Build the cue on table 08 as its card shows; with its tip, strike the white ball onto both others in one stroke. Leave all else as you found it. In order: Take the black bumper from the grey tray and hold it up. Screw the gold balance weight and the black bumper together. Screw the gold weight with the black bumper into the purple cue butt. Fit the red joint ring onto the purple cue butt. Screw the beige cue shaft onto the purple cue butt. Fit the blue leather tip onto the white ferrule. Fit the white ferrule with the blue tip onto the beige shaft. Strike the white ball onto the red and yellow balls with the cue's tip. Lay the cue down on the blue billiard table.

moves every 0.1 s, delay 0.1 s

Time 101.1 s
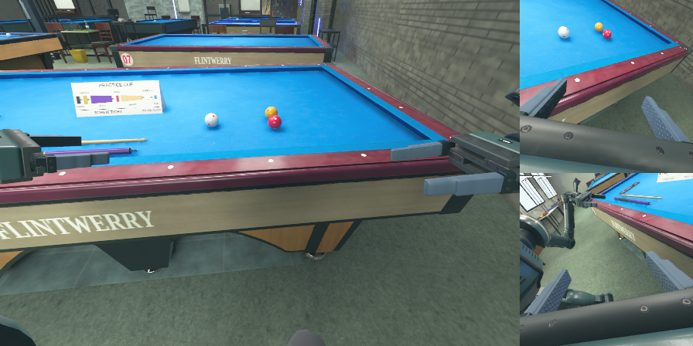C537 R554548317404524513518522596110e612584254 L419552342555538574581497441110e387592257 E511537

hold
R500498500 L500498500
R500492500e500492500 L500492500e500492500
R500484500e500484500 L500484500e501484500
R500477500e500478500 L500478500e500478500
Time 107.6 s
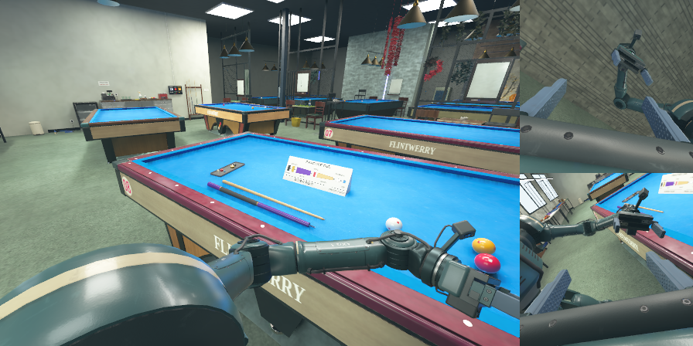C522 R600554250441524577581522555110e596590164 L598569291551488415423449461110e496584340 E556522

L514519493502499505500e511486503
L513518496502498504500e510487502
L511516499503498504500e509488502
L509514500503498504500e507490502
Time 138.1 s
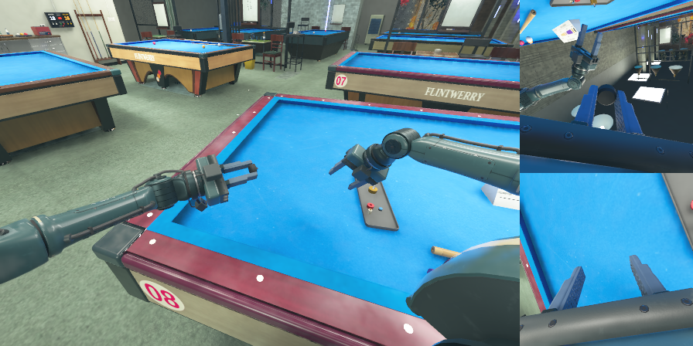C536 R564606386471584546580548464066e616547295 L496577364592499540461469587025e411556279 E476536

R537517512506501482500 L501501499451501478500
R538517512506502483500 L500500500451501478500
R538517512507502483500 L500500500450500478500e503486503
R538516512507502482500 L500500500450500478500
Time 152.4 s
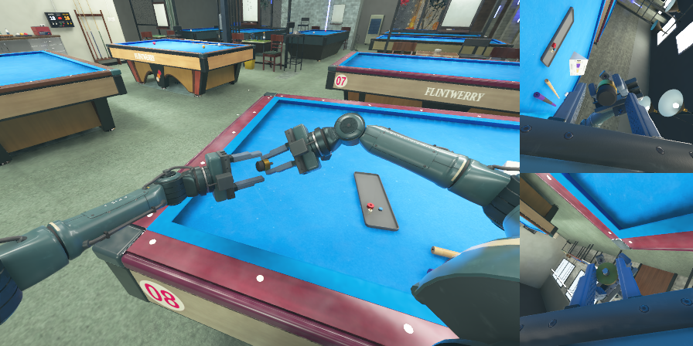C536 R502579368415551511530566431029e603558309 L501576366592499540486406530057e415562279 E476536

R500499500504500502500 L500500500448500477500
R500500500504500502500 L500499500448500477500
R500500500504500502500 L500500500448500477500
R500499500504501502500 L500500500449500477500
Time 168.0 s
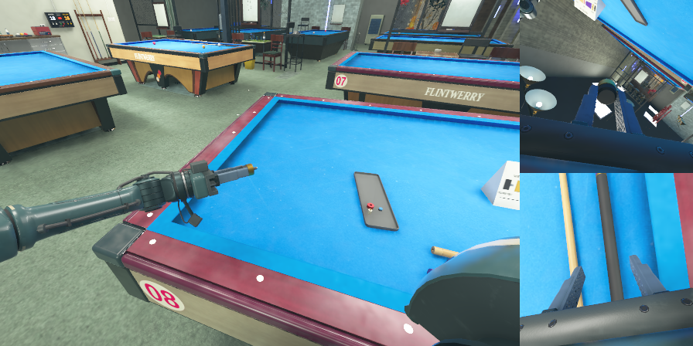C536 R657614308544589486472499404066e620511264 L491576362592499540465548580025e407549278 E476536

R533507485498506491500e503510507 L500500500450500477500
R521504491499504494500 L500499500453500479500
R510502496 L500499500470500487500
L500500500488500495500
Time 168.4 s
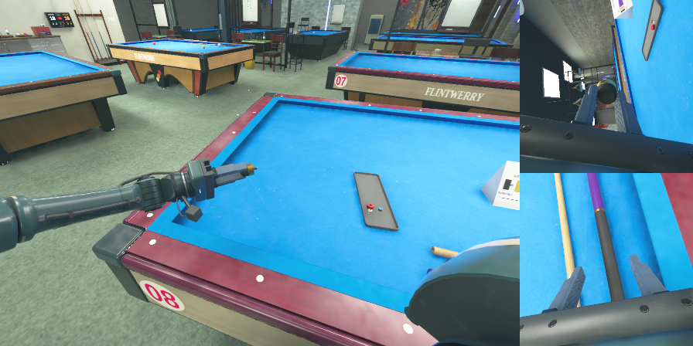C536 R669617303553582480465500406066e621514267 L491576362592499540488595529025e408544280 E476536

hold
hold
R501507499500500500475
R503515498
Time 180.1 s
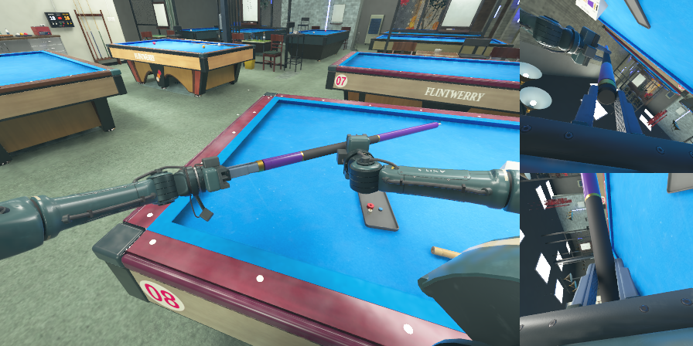C536 R566579396520519596507598480025e613548299 L497575365592500540463535586025e413548281 E476536

R498499499493499496500 L502499499553501523500
R498500498492499496500 L502499499552501522500
R498499498492499495500 L502500499552501522500
R497500499492499496500 L501500499553501523500e499511497
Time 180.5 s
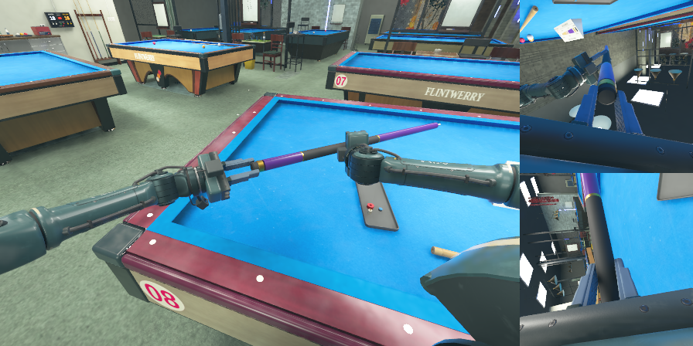C536 R566579396521529593512594469025e613547299 L498575364592500540465454582025e411554280 E476536

R497500499493499496500 L502499499553501523500
R498499499493499496500 L502499499552501523500
R498499498492499495500 L502500499552501523500
R498500499492499495500 L502500499553501523500
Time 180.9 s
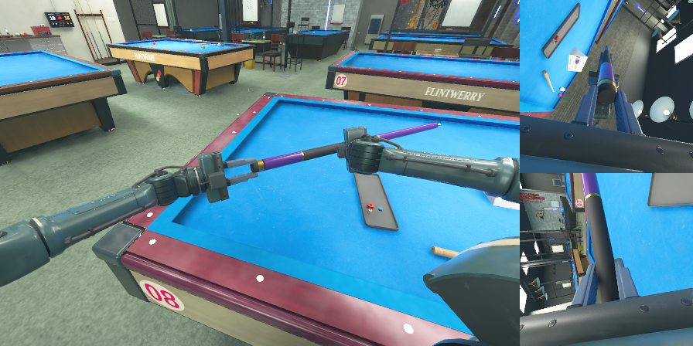C536 R566579396523538590517589458025e613546300 L498575364592501540490403524025e411559278 E476536

R498500499493499496500 L502500500553501523500
R498500499493500496500 L502500500552501523500
R498500498492499495500 L501500500552501523500e503510498
R498499499492499495500e495497507 L501500500552501523500
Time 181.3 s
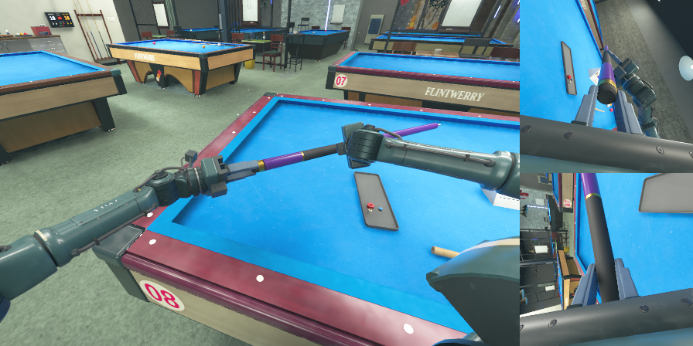C536 R566579396525547585521583448025e611546302 L497576364592501540522416450025e411565277 E476536

R498499499492499496500 L501500500552501523500
R498499499493499496500 L501500500552501523500
R498500498493500496500 L501500500553501523500
R499499498492500496500 L502499501553501523500
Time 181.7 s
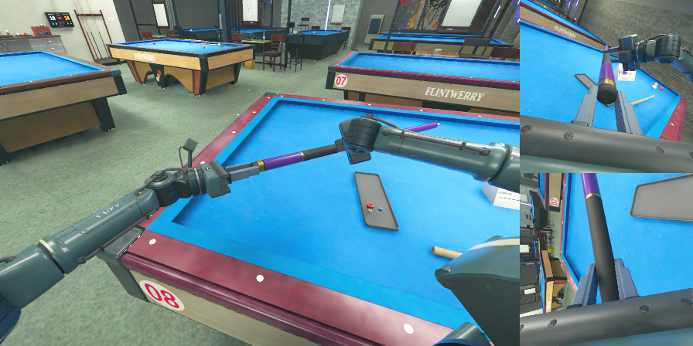C536 R566579396527555579526575439025e610545304 L497576364592501540540484410025e413570275 E476536

R499499499492499496500 L502499501552501523500
R498500499492499496500 L501499501552501523500
R498500499492499496500 L501499500553501523500
R498499498492499496500 L501499500553501523500e507508498
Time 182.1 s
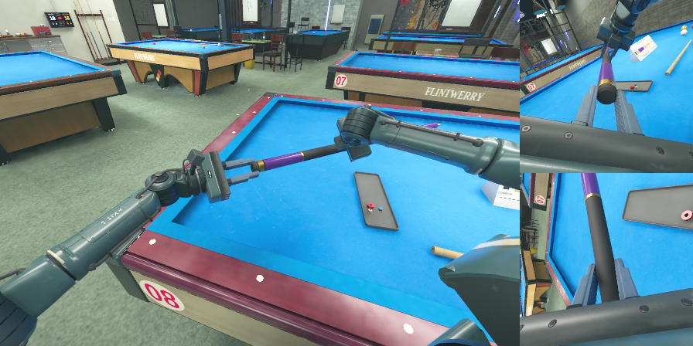C536 R566580396530563572529566430025e607545307 L497576365592501540531562428025e416576274 E476536

R498499498493499496500 L501499500549501521532
R498499499496499497500 L501499500531501513500
L501500500512500505500
hold
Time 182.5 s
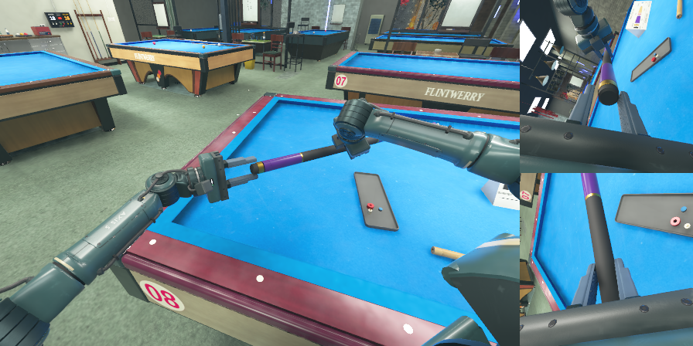C536 R566580396533568566534557425025e605545309 L497576365592500540507598482039e419579273 E476536

hold
R500498499499501502500
R500499499500501502500 L500500500496500499500
R500499500503500502500 L500500500479500491500
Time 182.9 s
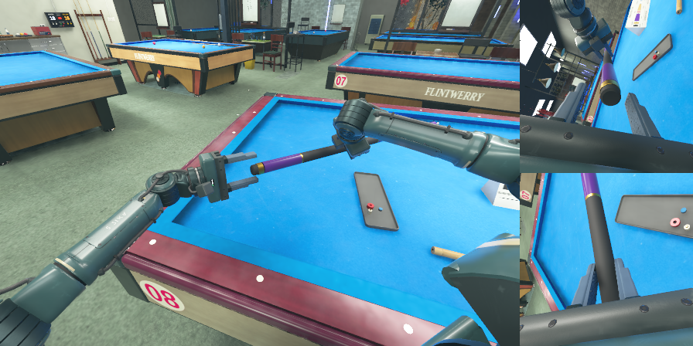C536 R566580396533568565533557424025e605545309 L497576365591500541507598484057e418579273 E476536

R500499500506500503500 L500500500460499482500
R499498500508500504500 L499500499450499478500
R499498500508500504500 L499499499448499477500
R500498500508500504500 L499499500448499477500e492487504
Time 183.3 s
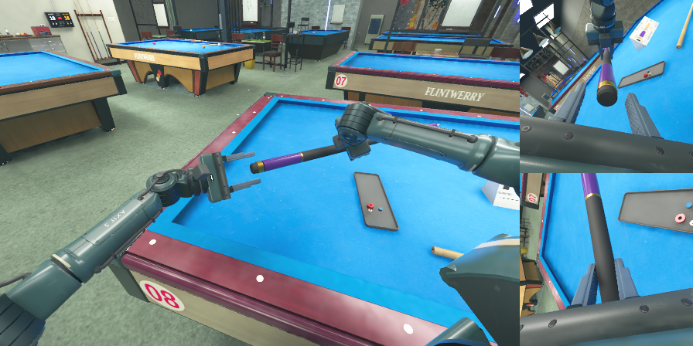C536 R566580396531564570530563429025e607545308 L497576365592501540526576440057e417577274 E476536

R500498500508500504500 L500500499448499477500
R499498500508500504500 L500500500448499477500
R499499499508500504500 L500500499448499477500
R500499499508500504500 L499500500448499477500
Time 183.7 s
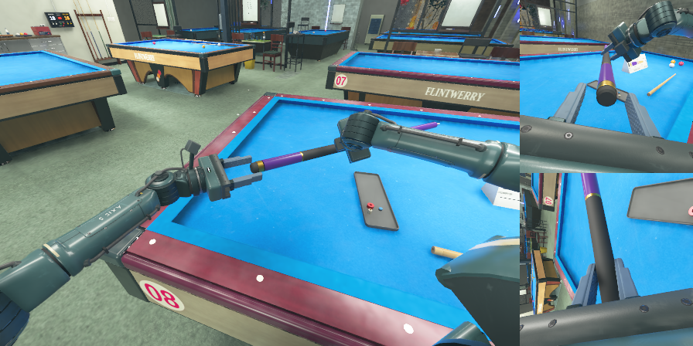C536 R566579396528557577527573437025e609546305 L497576365592501540540503408057e414571275 E476536

R500498500508500504500 L499499500448499477500
R500498500507500504500 L500499499448499477500e496485505
R499498500507500504500 L500499499448499477500
R499498500508500504500 L500500499448499477500
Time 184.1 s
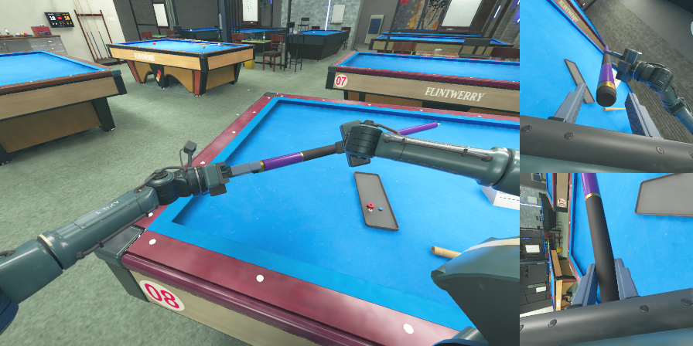C536 R566579396525549583523581446025e611546302 L497575365592501540528428437057e412566277 E476536

R500498500508500504500 L500500500449499477500
R500498500508500504500 L500500500449499477500
R500499499508500504500 L500499499448500477500
R499499499508500504500 L500500499448500477500
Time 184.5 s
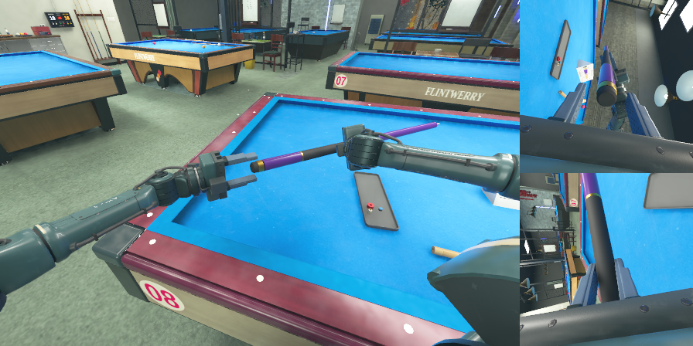C536 R566579396523539589517589457025e612546300 L497576364592500540493402516057e411560278 E476536

R500498500508500503500 L500499500448499478500e500484504
R500498500508500503500 L500500499448499478500
R500498500508500504500 L500499499448499477500
R500499499508500505500 L500500499448499477500
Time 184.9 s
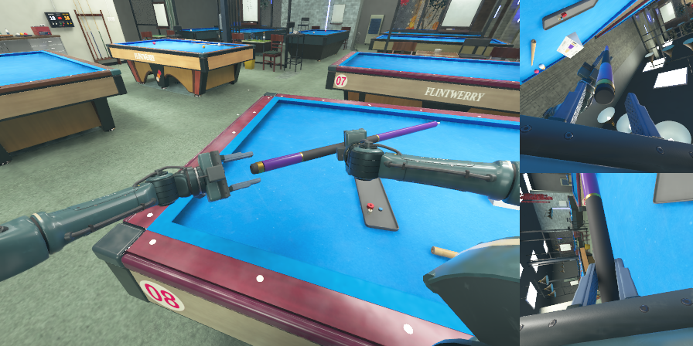C536 R566579396521530593514593466025e613546300 L497576364592500540469438572057e411556279 E476536

R500498500508500504500 L500499500449499477500
R500498500508501504500 L500499500449499477500e503485504
R500498500508501504500 L500500500448500477500
R500499499507500504500 L499500500448500477500
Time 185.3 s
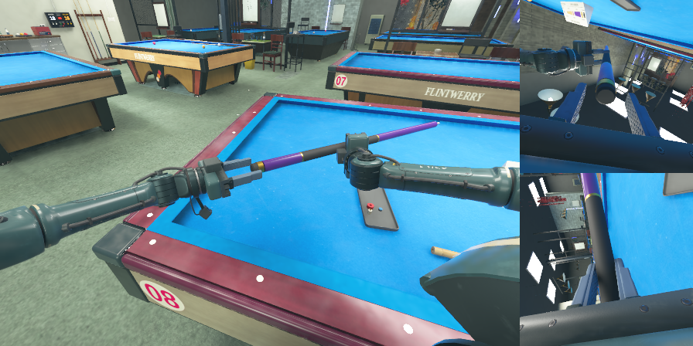C536 R566578396520520596508597478025e613547299 L498576364592500540461517590057e412550281 E476536

R500499499507500504500 L499500500448499477460
R500498500508500504500 L500499499449499477460
R500498500508500503500 L500499499452499479460
R500499500505500502500 L500500500469500487460
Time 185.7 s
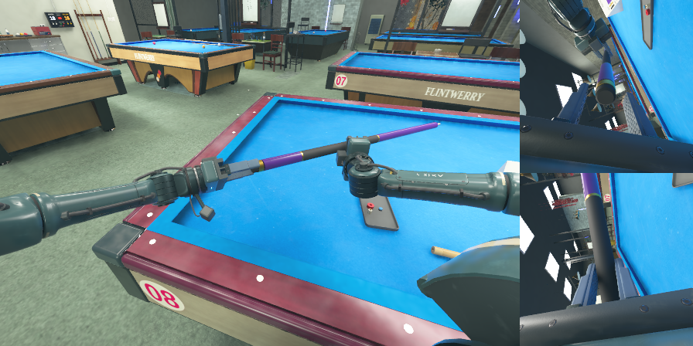C536 R566578396519511598503599489025e613548299 L497575364592500540479584549047e413546282 E476536

L500500500488500495462
hold
L500499499504500501500e500499500
R500499499497501499500 L500499499522500509500e499502500
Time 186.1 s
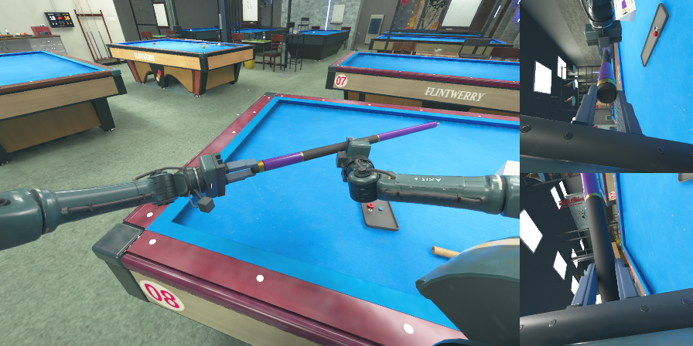C536 R566578396519507598501600493025e613549299 L497576364592501540489597524025e414544282 E476536

R500500499494501497500 L501499499541501518500
R500499500492501497500 L501499499550501522500
R500499500492500496500 L501500500552501522500
R500500500492500497500 L500501500552501523500
